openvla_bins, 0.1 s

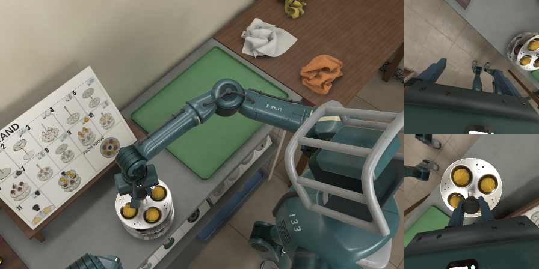R -180 175 1186, -1 52 85, -95 27 -17, 33. L -219 371 932, 1 52 86, 28 -82 49, 110. Base. Camera 1292, -1 -52 -86

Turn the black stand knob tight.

128 128 128 128 128 128 64 128 128 128 128 128 128 255 128 128 128
